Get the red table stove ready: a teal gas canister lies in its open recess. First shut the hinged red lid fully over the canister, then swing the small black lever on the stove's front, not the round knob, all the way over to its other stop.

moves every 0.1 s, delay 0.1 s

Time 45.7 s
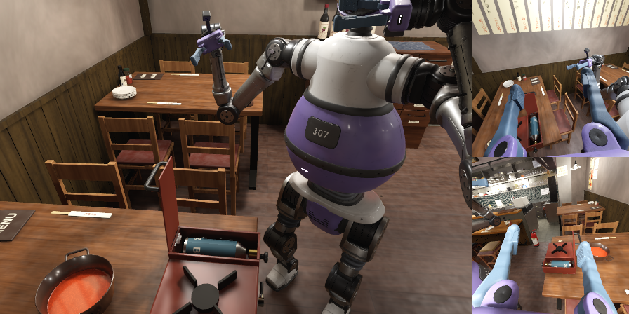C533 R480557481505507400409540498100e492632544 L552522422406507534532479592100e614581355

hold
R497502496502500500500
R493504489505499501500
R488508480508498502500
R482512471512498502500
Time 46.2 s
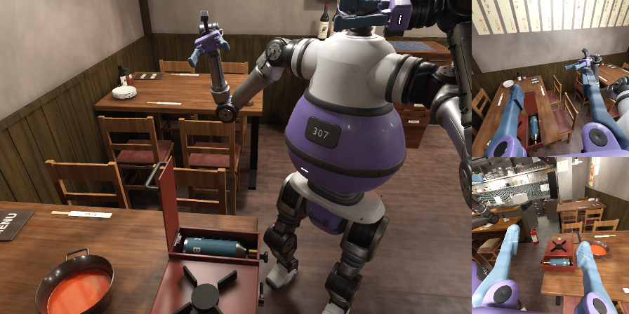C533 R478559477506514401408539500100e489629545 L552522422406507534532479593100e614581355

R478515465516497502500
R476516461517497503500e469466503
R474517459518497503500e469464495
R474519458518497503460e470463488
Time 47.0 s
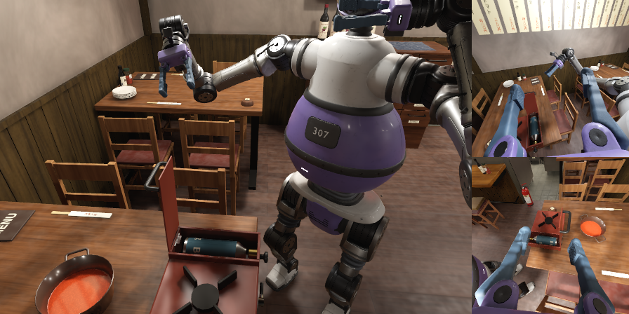C533 R457575442512563423405529508060e466602533 L552522422406507534532479593100e614581355

R478524459518497503463
R479526460518497503500
R482528461518497504500
R484531462517497504500
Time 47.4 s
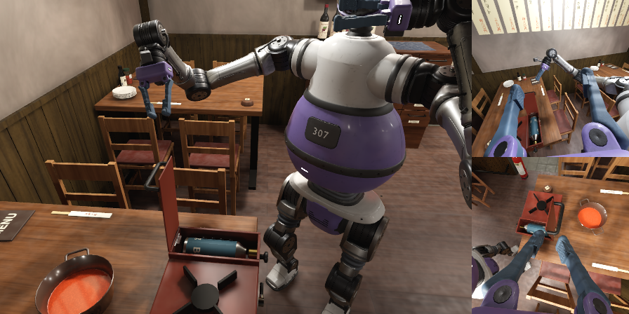C533 R448587425513582444403522510023e462592513 L552522422406507534532479593100e614581355

R488531466514497503500
R493530472509498502500
R497524480504500501500
R500518488502500501500
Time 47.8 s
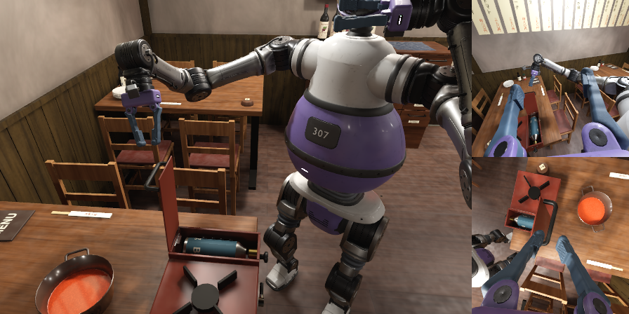C533 R444599412512590457402518510023e465589500 L552522422406507534532479593100e614581355

R501511493
R501507496
R500503498
hold
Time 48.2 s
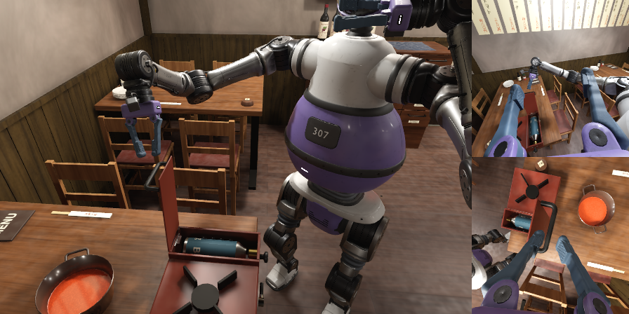C533 R444603410511590458402517510023e465590499 L552522422406507534532479593100e614581355

hold
R501505497
R502512494
R502518491
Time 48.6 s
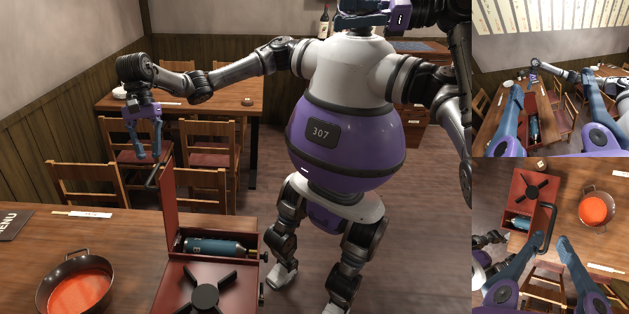C533 R445605409511590458402517510023e466591499 L552522422406507534532479592100e614581355

R502521489e506511494
R503521490
R502517492
R501512494
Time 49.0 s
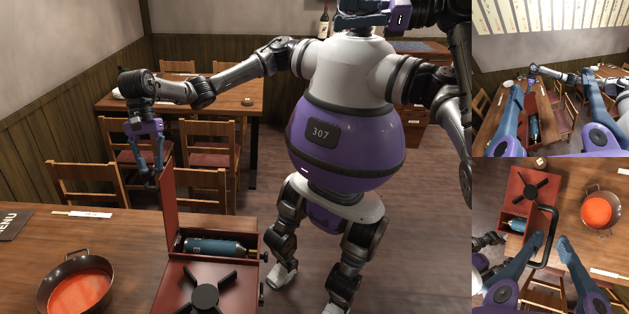C533 R445614405511590458402517510023e468595496 L552522422406507534532479592100e614581355

R502510496
R501505498
R500501499
hold
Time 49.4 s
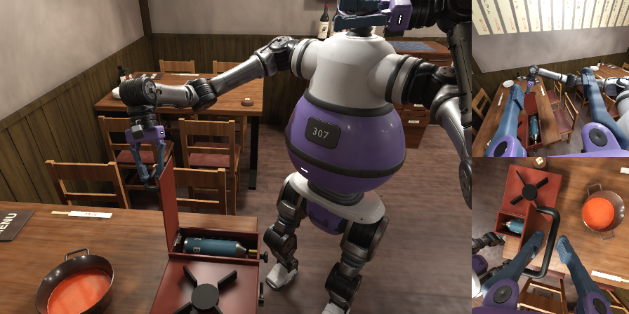C533 R446616404511590458402517510023e468596496 L552522422406507534532479592100e614581355

R500500500500500500477
hold
hold
hold
hold
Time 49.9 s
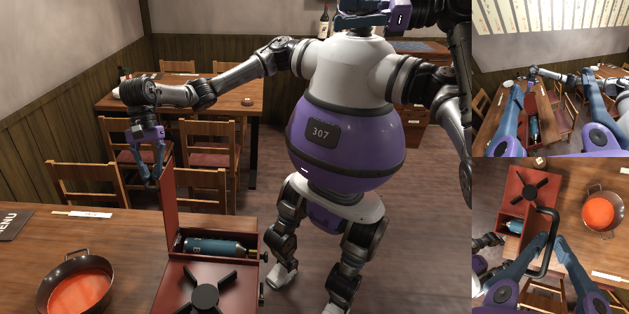C533 R446616404512590458402517510011e468596496 L552522422406507534532479592100e614581355

hold
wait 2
R507499499500500502500 L497506495502499500500
R517499498500500504500 L493513490504499499500
R529500497501500506500 L490522483507498498500
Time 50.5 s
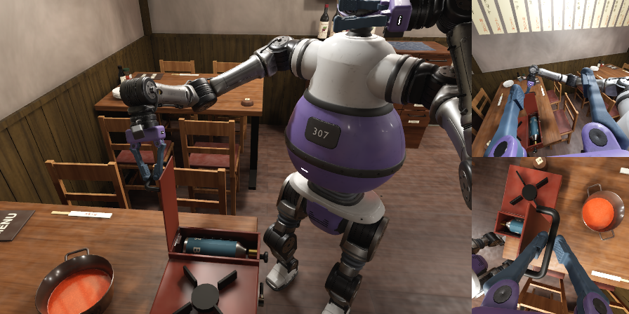C533 R448616403509590458402515510011e468597497 L551524421406507533531477592100e615585355

R538502496502500508500 L487530476510497498500
R544506495503499510500 L485537473512496498500
R548511495504499510500 L484542473512496497500
R549516495503500511500e511513489 L485544473512496497500
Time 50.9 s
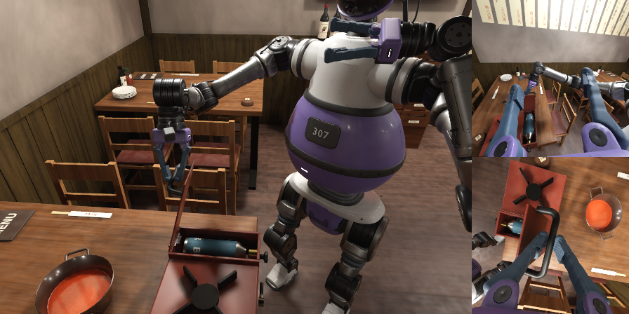C533 R465617402496592461401500510011e470601496 L545538410405505530526462589100e624606361

R547520495503500511500e513515488 L487545473513496497500
R544525495503500511500e514514487 L488546475513495496500
R541529496503500511500e514511486 L489547476512495496500
R539533496503500511500e509502486 L491549478512496497500
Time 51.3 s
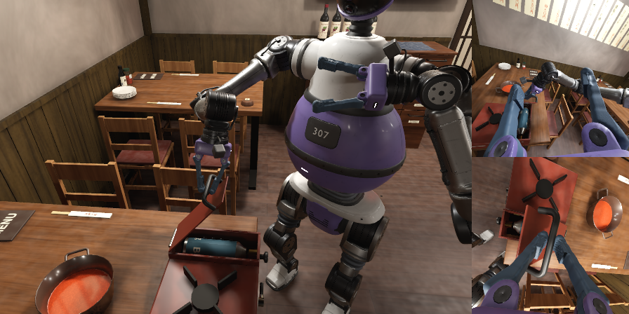C533 R485627400479591465402482511011e477606490 L540558399403504525518445581100e637624373

R535537496504500511500e505494484 L492550479513496497500
R531539497503500511500e506492482 L494550480513495497500
R527542497503500510500e508491480 L494550481513495496500
R521541498503500509500e511494480 L495551483513496496500
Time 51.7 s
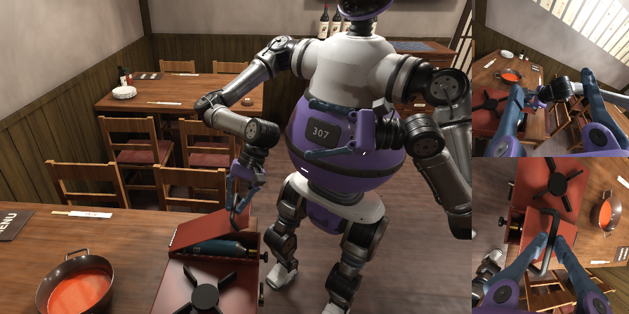C533 R500643398462587469407464510011e480603482 L537579390402504519511429570100e648635388

R516538498503500508500e513498481 L497552484513496497500
R511531499502500507500e511497484 L498552485512496497500
R507524499501500505500e508495487 L498552486512496497500
R504517500501500503500e506495490 L499552488513496496500
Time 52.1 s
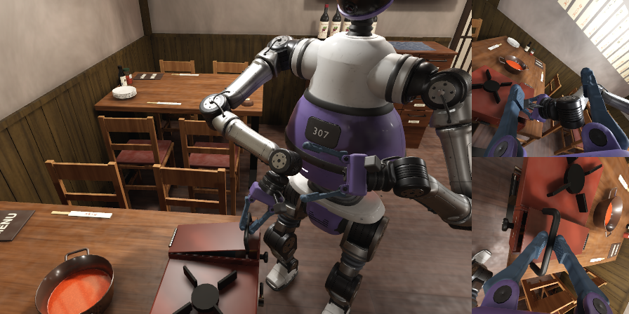C533 R507659398451582472413451509011e485602475 L535602383401505514504417555100e656640400

R503512500501500502500e504497493 L500553489513496496460
R502508500 L500553490512496497460
R501506500501500500500 L501553491512495497460
R501504500 L501553492513495497460e500507523
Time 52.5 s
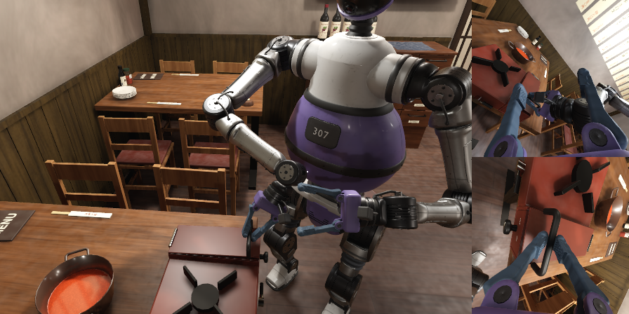C533 R508664398448581473415448509010e486602473 L535625378401507510497408538065e659643410

R501503500 L501554493513496496460e496507522
R501503500 L501553494512496496460
R501503500 L501553495512496497500
R501503500 L499554496512496497500
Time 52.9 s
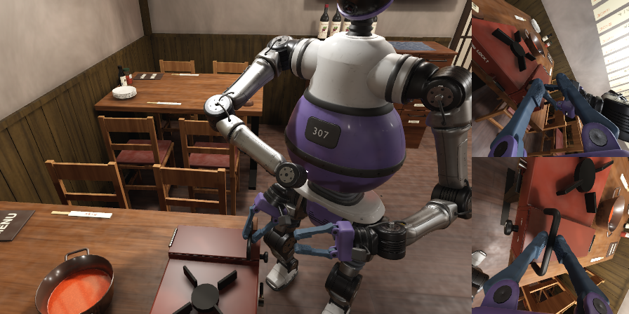C533 R508665397448581473415448509010e487602472 L536649375401510505491402519017e656646419

R501503500 L497554497511497497500
R501503500 L495552498508497497500
R501504500 L492550499506497498500
L489543500504499498500
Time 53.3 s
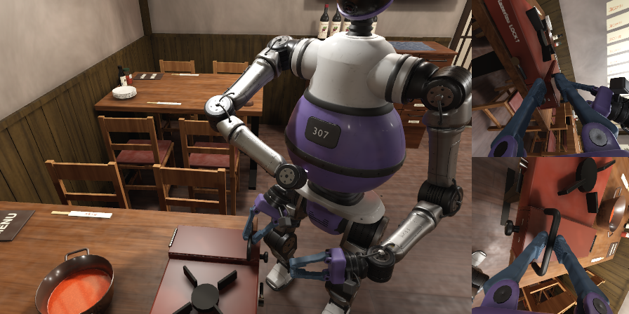C533 R508666397448581473415448509010e487603472 L534672374401513502487401504017e648648424

L486533500503499499500e474504503
L487522500e478503502
L489514500e485502500
L492507499e491501498
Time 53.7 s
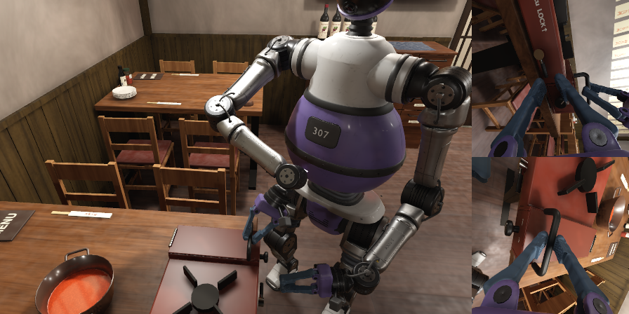C533 R508666397448581473415448509010e487603472 L529685374401513501487401500017e638650424

L495504500500500499500e495500499
hold
hold
hold
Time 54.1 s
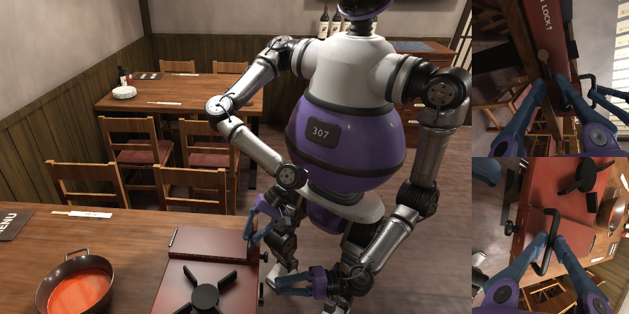C533 R508666397448581473415448509010e487603472 L527687374401514501486401500017e637650424

L495503499
L489505499
L485504500
L484503500
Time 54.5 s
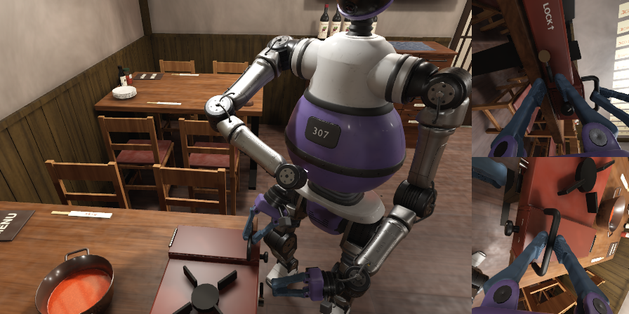C533 R508666397448581473415448509010e487603472 L523688374401514501486401500017e633650423

L485502500
L487502500
L490501500
L493500500
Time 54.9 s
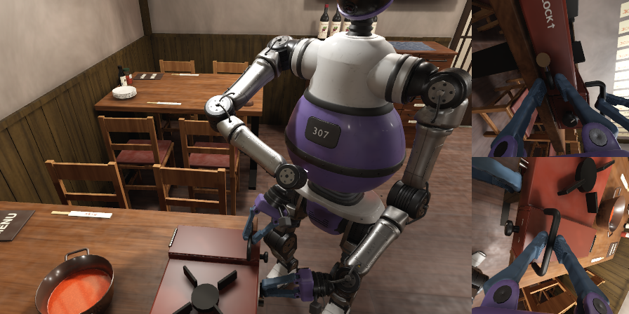C533 R508666397448581473415448509010e487603472 L517689374401514501486401500017e628649422

L496500500
hold
hold
L500500499500500500483
hold
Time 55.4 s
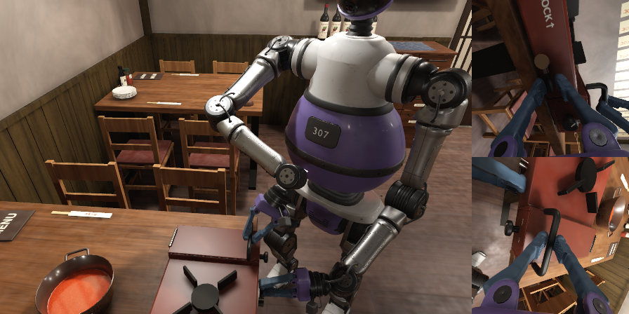C533 R508666397448581473415448509010e487603472 L516689374401514501486401500017e627649422

hold
L500501500
hold
hold
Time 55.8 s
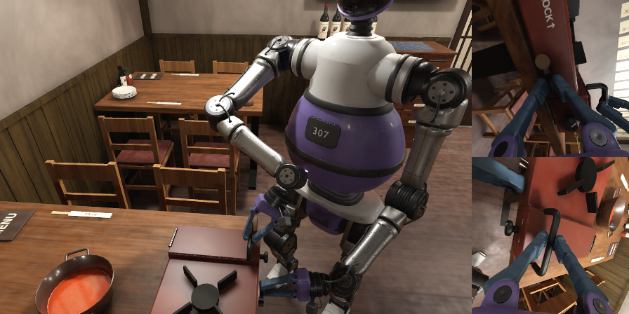C533 R508666397448581473415448509010e487603472 L516689374401514501486401500008e627649422

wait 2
L500498500505500499500
L500496500510501499500
L500494499514501499500
L500493499516500498500
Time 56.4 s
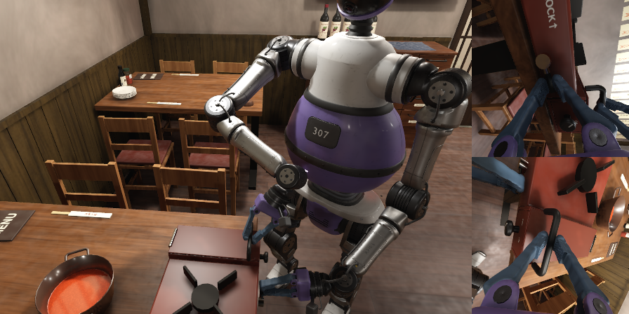C533 R508666397448581473415448509010e487603472 L516688374401515503485402491008e628649419

L500493498517500498500
L500493498518500499500
L500493497518500499500
L500493496517500499500
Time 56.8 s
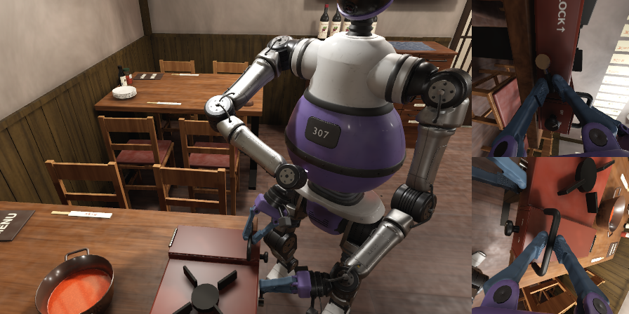C533 R508666397448581473415448509010e487603472 L516685374402517507482408466008e630648415

L500494496517499499500
L500494495517499498500e499499494
L499494495517500498500
L499494494517499499500
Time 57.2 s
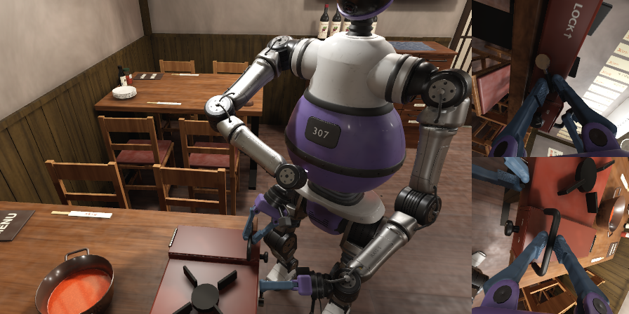C533 R508666397448581473415448509010e487603472 L516683373402517512479420443008e630647412

L499495494517499499500
L499495494515499499500
L499496495512499499500
L500497495508500499500
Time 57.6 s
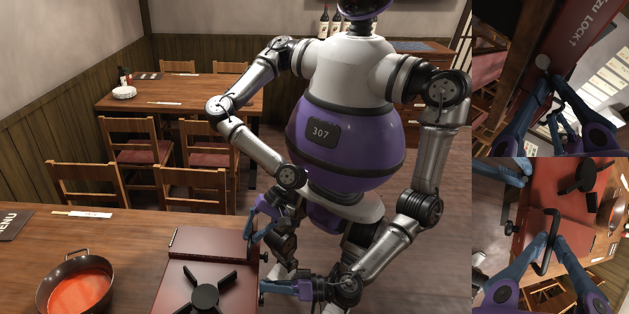C533 R508666397448581473415448509010e487603472 L516681371402516515478436426008e630646409

L500498497504500500500
hold
L499498497
hold
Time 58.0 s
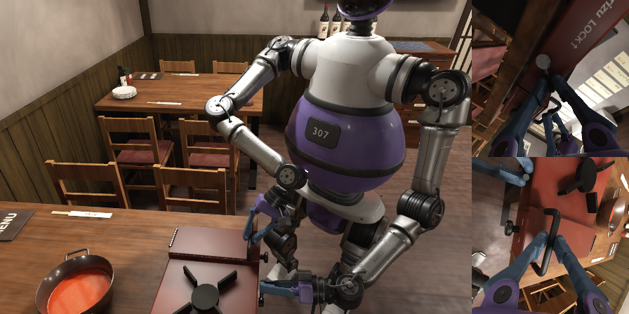C533 R508666397448581473415448509010e487603472 L516681371403516517477439424008e629646408

R500504501501500499530 L499498497503499500522
R501503501 L500499497
R500501500 L500499498502499500500
L501502501
R500498500
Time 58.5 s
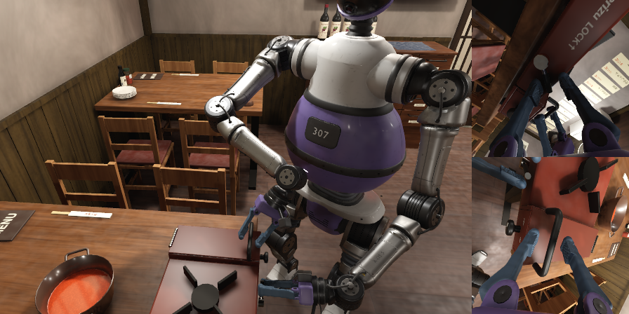C533 R508666397449581473415449509041e487603472 L516681370402515516478440423030e629646408

L501501501
R501498500 L502501501
R503494502 L507500499
R507488503e498489495 L513498498
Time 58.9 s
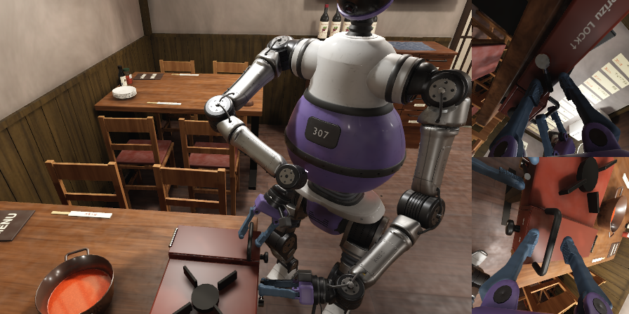C533 R509665398449581473414449508041e487602472 L517681370402515516478441422030e631646408

R512480506e496480492 L522495497
R516473508500500500540e497480492 L528490495500500500540
R516468508500500500540e497476491 L530485495500500500540
R514468507500500500540e498476491 L527480495500500500540
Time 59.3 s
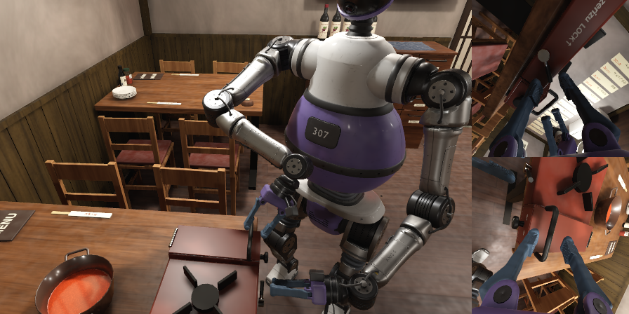C533 R514656400449581473414449509041e485593469 L527678369402516516478441422031e642646408

R510475505500500500540e499483494 L520482497500500500540
R506483503500500500538 L512487498500500501538
R502491501 L505494499
R501497500
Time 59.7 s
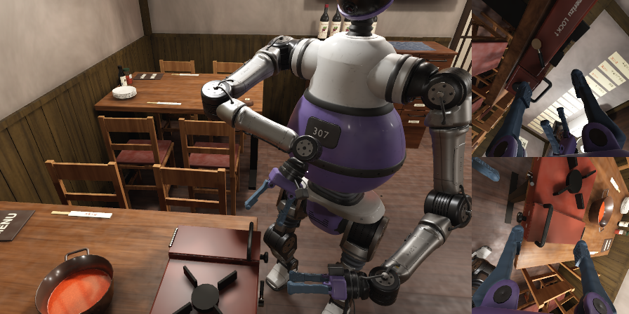C533 R518646402449581472415449508100e485588467 L534671368402515515478441423089e649645408

L500500500
hold
hold
hold
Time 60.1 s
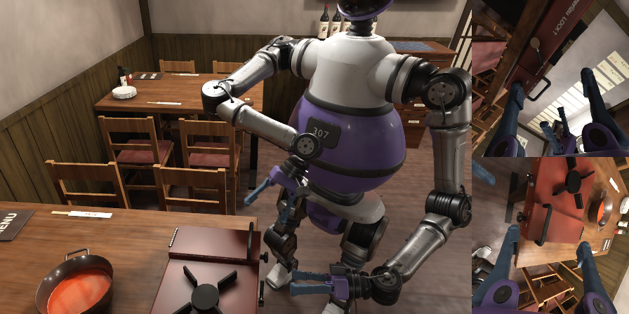C533 R518645402449581473415449509100e485588467 L535671368402515516479441422100e649645408

hold
hold
hold
hold
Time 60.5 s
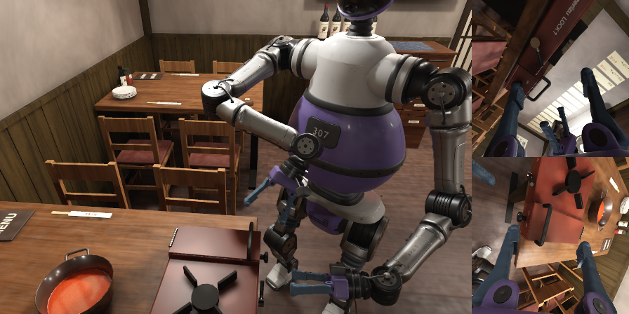C533 R518645402448581473415449509100e485588467 L534671368402515516479441422100e649645408

done
